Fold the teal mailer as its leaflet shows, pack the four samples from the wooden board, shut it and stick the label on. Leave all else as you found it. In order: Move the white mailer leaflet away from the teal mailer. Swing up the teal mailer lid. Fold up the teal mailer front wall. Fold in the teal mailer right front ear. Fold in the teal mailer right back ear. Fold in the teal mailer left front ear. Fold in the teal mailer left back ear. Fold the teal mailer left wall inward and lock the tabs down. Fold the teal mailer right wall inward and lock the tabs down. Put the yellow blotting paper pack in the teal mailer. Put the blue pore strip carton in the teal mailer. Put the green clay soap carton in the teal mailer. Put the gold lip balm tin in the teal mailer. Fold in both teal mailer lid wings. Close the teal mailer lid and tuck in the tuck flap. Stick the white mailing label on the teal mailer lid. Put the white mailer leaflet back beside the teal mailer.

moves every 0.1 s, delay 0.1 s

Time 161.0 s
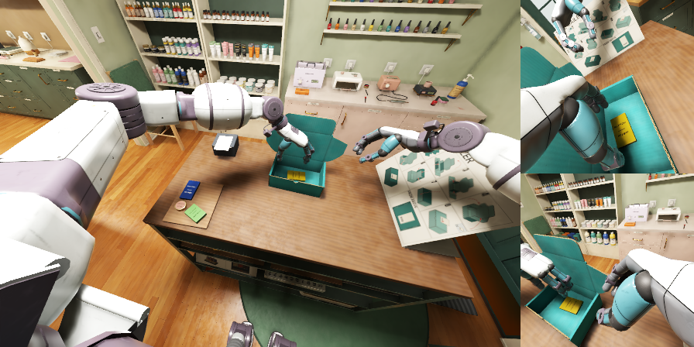C549 R596610372438578501505504600036t521530653i530586654m506586654e666557237 L530632388500600500400500507091t522497653i530387655m506385654e404553347 E514549

L422493509500489500500t500496500i500505500m500505500e437492471
L423494507500490500500t500496500i500505500m500505500e440493467
L425496498499494500500t500496500i500504500m500504500e442495464
L426499489t500497500m500501500e444496461
L428501477499502501500t499500500m500501500e447497458
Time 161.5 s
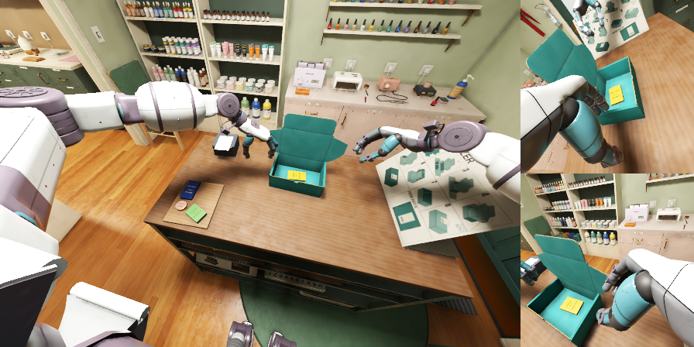C549 R596610372438579501505504600036t521530653i530586654m506586654e667557237 L492630389501600500400501493079t522492653i530393655m506392654e374550330 E514549

L430501468500506501500t500499500i500501500e449497454
L432501463500509500500t500496500i500503500m500502500e453496452
L433503462499509500500t500499500i500501500m500501500
L433502462499509501500i500499500
L433503464499509501500
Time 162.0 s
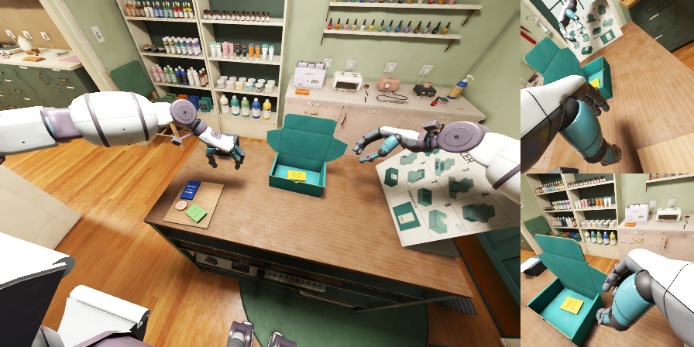C549 R596610372438579501505503600036t521530653i530586654m506586654e667557237 L458630372500600501400500506076t521490653i530395655m506393654e350548305 E514549

L432508470499508501500
L432514480498507500500
L434523495
L441529508499502501500
L462523510
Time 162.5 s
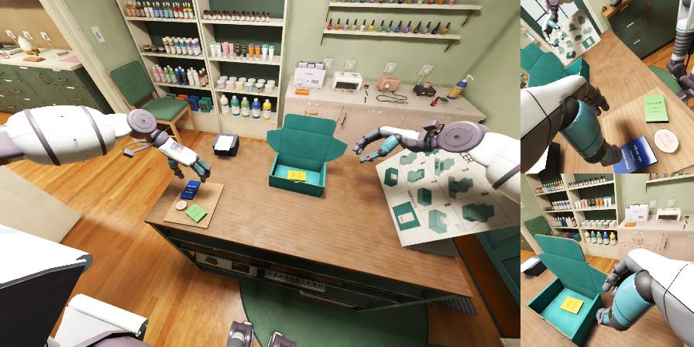C548 R596610372438579501505503600036t521530653i530586654m506586654e667557238 L425639364501600500401501515077t521491653i530393655m506393654e340547286 E514549

L485510506
hold
hold
hold
hold
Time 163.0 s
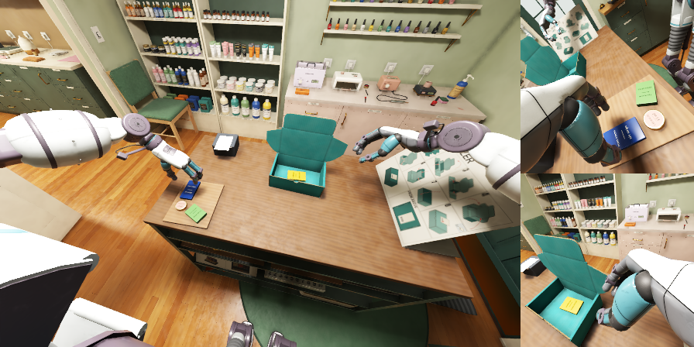C549 R596610372438579501505503600036t521530653i530586654m506586654e666557237 L421641366500600500401500515077t521491653i530393655m506393654e339548286 E514549

hold
L500501501
L500500501
hold
hold
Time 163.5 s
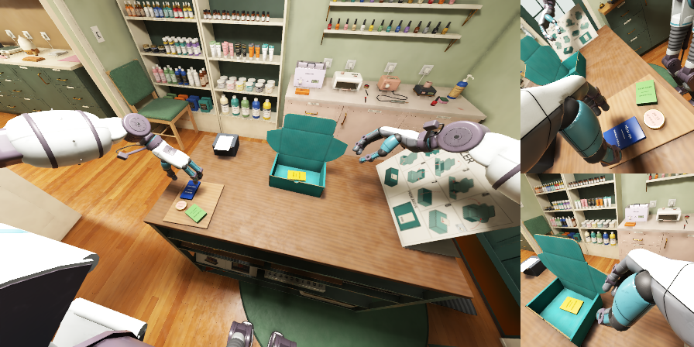C549 R596610372438579501505504600036t521530653i530586654m506586654e667557237 L421641366500600500401500515077t521491653i530393655m506393654e340548286 E514549

hold
L500516498
L500531496e504504508
L500536496500501500500
L500526499
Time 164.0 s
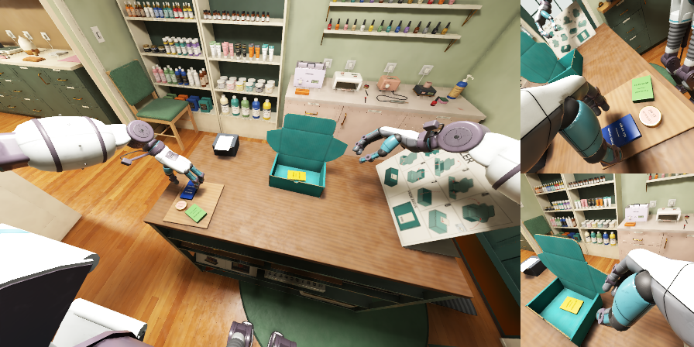C549 R596610371438579500505504600036t521530653i530586654m506586654e667557237 L421650364500600500401500516077t521491653i530393655m506393654e341549288 E514549

L500521499
L500519499
L500513499
hold
Lt500499500i500502500m500501500
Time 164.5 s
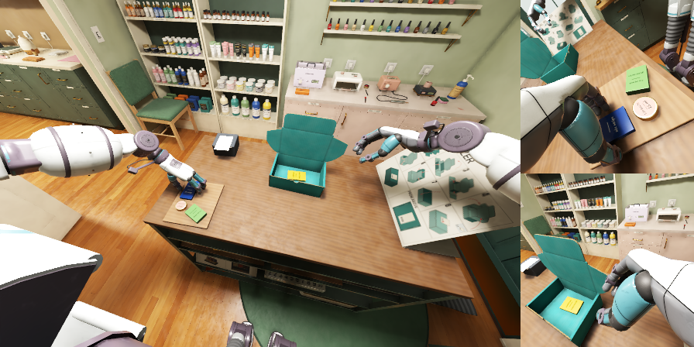C549 R596610372438579501505503600036t521530653i530586654m506586654e667557237 L421657364500600500401500516077t521491653i530394655m506393654e342551290 E514549

Lt500495500i500505500m500505500
Lt500492500i500509500m500508500
Lt500489500i500512500m500511500
Lt500489500i500512500m500511500
Lt500490500i500512500m500511500
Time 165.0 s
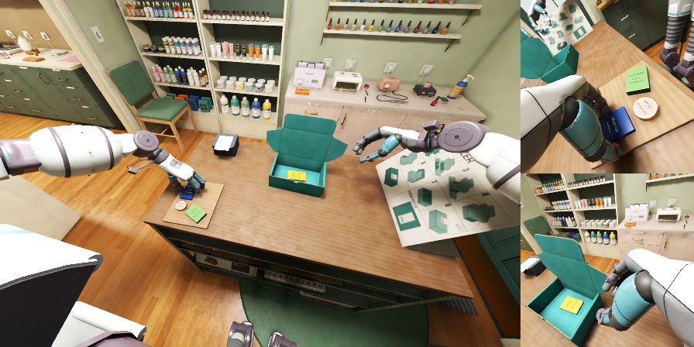C549 R596610372438579501505503600036t521530653i530586654m506586654e667557237 L421657364500600500401500516058t521483653i530404655m506405654e342551290 E514549

Lt500490500i500505500m500505500
Lt500502500i500505500m500499500
Lt500498500i500501500m500501500
Lt500495499i500504499m500502499
Lt501490498i500505499m500504499
hold
Lt501489499i500506500m500504500
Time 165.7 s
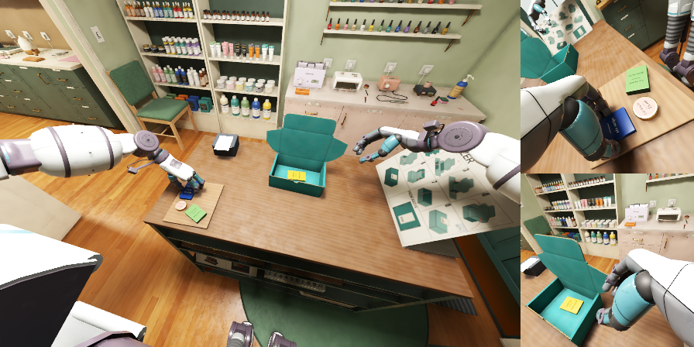C549 R596610372438579501505504600036t521530653i530586654m506586654e667557237 L421657364500600500401500516051t521480653i530409654m506409654e342551290 E514549

Lt500490499i500506499
hold
hold
L499484500
L499465500
L500451501
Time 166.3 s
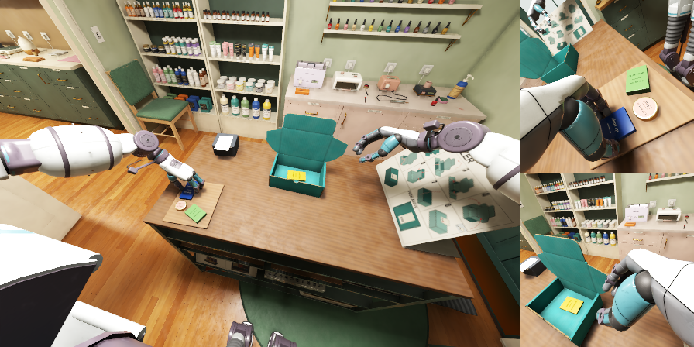C549 R596610371438579500505504600036t521530653i530586654m506586654e667557237 L421654364500600500401500516050t521480653i530409654m506409655e340549287 E514549

L503452500
L513456505499499500500
L526462513499497500500
L546477522499495500500e515499530
L561491529499493500500
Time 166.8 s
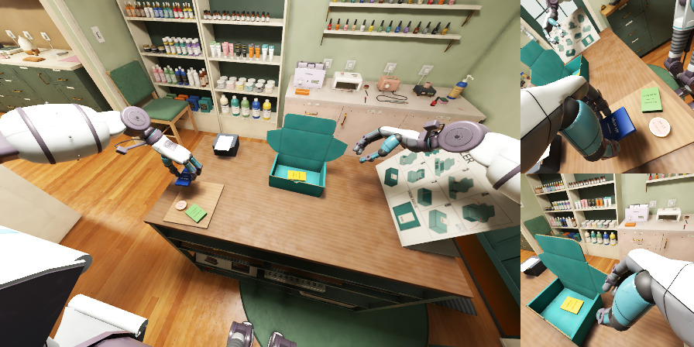C548 R596610372438579501505503600036t521530653i530586654m506586654e667557237 L428632368500600500401500513050t521480653i530409654m506409655e342546290 E514549

L569498533500492500500
L570500533500491500500
L570500532501491499500e536505548
L569500531501492499500e540503548
L570499531501493499500e543502546
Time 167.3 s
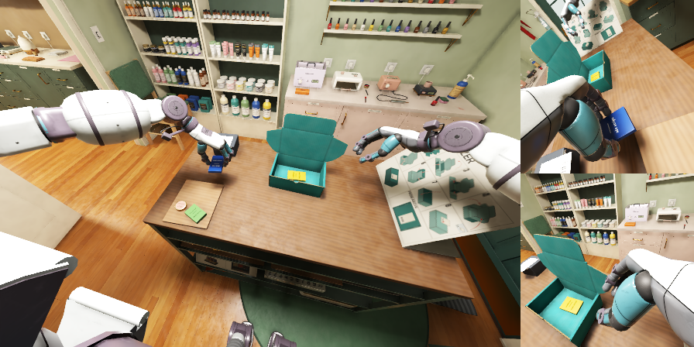C549 R596610372438579501505504600036t521530653i530586654m506586654e667557237 L462631383500600499400499499050t521480653i530409654m506409655e359549315 E514549

L571501528501493500500e546504544
L570502519e545503540
L569503507501500499500e544503535
L567503498501503499500e543503531
L567502493502504499500e544503528
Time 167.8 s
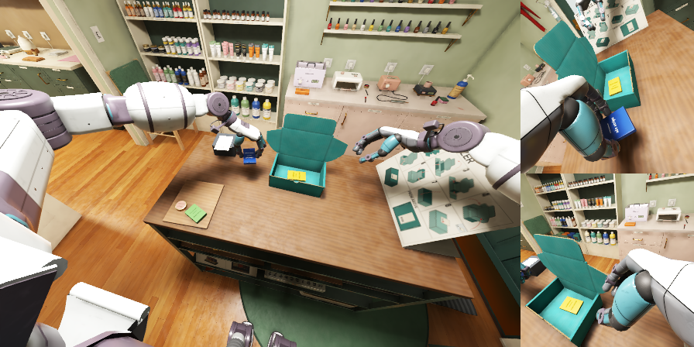C549 R596610372438579500505504600036t521530653i530586654m506586654e666557237 L496632392500600498400500493050t521480653i530409654m506409655e381550335 E514549

L566504491502505500500e546503527
L566505490501505500500e548505525
L567504491500505500500e551505523
L565505492500504499500e552505521
L558510493501503499500e548507517
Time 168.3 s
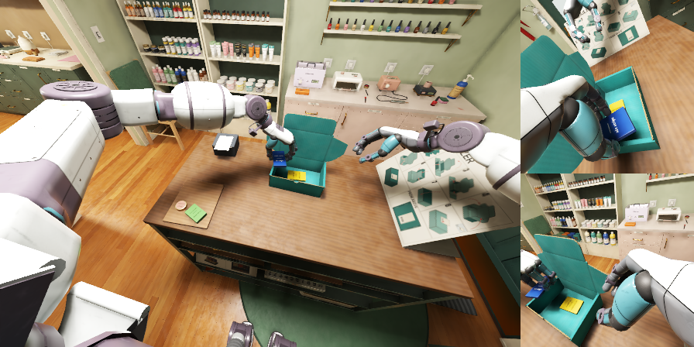C549 R596610372438579501505503600036t521530653i530586654m506586654e667557237 L530633389499600499400499501050t521480653i530409654m506409655e407552348 E514549

L547513496501502499500e541508512
L528509498m500505498e525506506
L510503500
hold
hold
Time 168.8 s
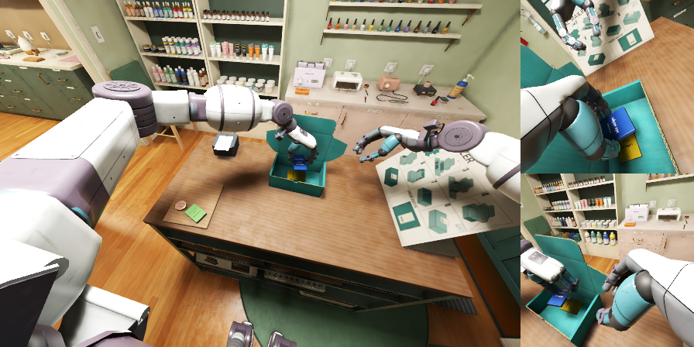C549 R596610372438579501505504600036t521530653i530586654m506586654e666557237 L546637387500600500400500503050t521480653i530409654m506409654e418555351 E514549

hold
hold
hold
L501500499
hold
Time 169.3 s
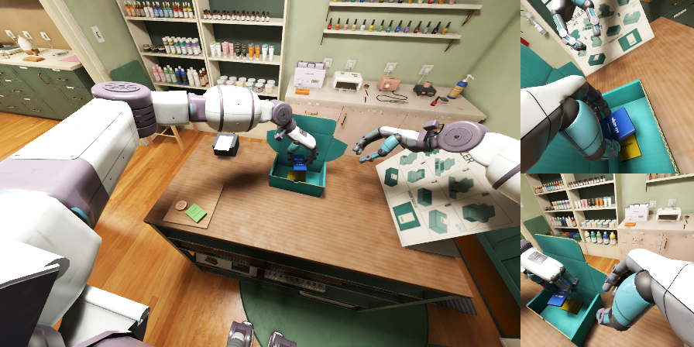C549 R596610372438579501505504600036t521530653i530586654m506586654e666557237 L546637387500600500400500503050t521480653i530409654m506409654e418555351 E514549

hold
hold
hold
L500517500
L500533500
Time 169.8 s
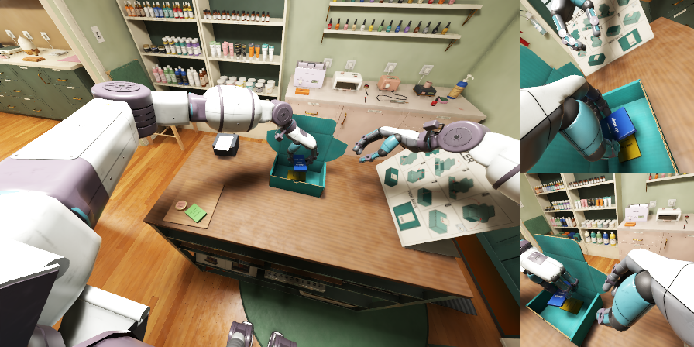C549 R596610372438579501505503600036t521530653i530586654m506586654e667557237 L546638388501600500400500503050t521480653i530409654m506409654e418555351 E514549

L500542500e508521499
L501536502
L501528501
L499524499t500493499i500504499m500503499
L500513499t500498500i500501500m500501500
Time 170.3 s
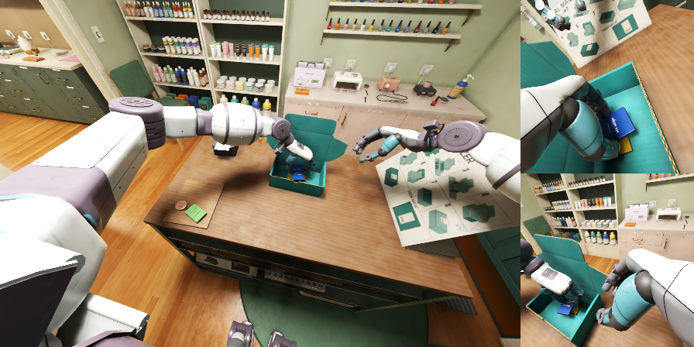C549 R596610372438579501505504600036t521530653i530586654m506586654e667557237 L546656387500600500400500504050t521480653i530410654m506409654e421565350 E514549

Lt500501500i500499500m500499500
hold
Li500499500m500499500
Lt500501500i500499500m500499500
Lt500503500i500497500m500497500
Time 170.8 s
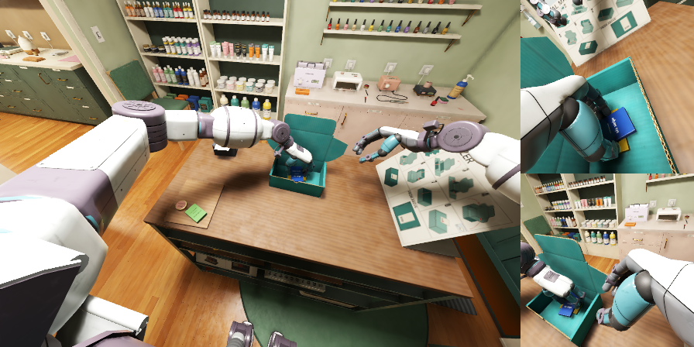C549 R596610372438579501505504600036t521530653i530586654m506586654e667557237 L546657387500600500400500503054t521482653i530408654m506407654e421566350 E514549

Lt500506500i500493500m500492500
Lt500504500i500493500m500493500
Lt500501500
Lt500498500
hold
hold
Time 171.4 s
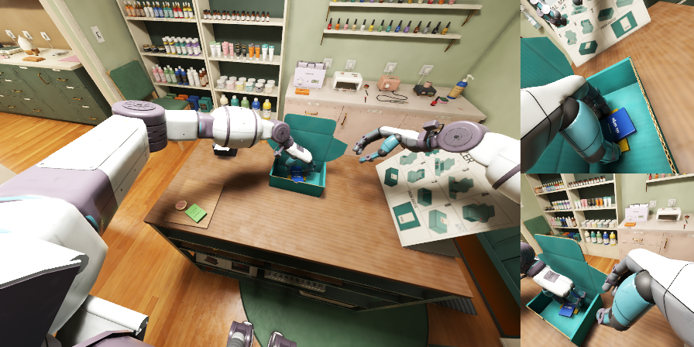C549 R596610372438579501505504600036t521530653i530586654m506586654e667557237 L546656387500600500400500503064t521484653i530400654m506400654e421566350 E514549

hold
hold
L499499500
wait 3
L500480500
L500459500e493475504
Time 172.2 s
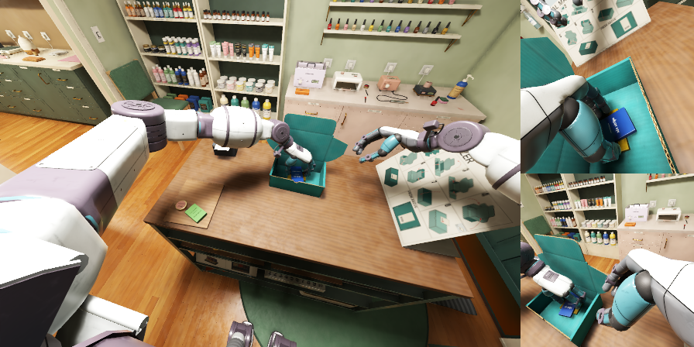C549 R596610372438579501505504600036t521530653i530586654m506586654e667557237 L546656387500600500400500503064t521484653i530400654m506400654e421565350 E514549

L498444501e490466504
L491450500500499501500t500501500i500498500m500498500
L469463502499497501500t500503500i500497500m500497500
L444476506499496500500t500501500i500498500m500499500e450486485
L426489509499494500500t500504500i500496500m500496500e438491478
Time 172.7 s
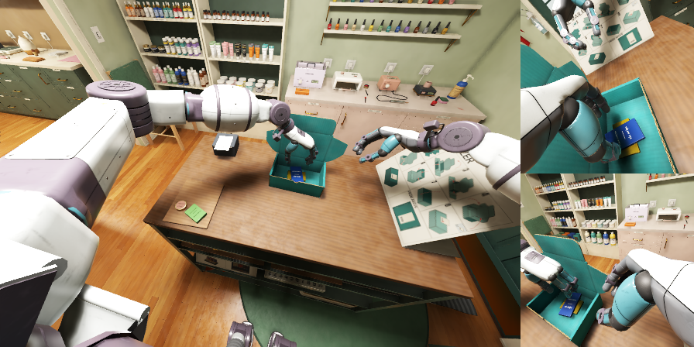C549 R596610372438578501505503600036t521530653i530586654m506586654e666557237 L538633388499600501400499501067t521486653i530398654m506398654e407552348 E514549

L422493509499494500500m500497500e438493473
L422495507499494500500e440495470
L424495503500493500500e441495466
L429500489499489500500e440494461
L434504474499485500500e441493455
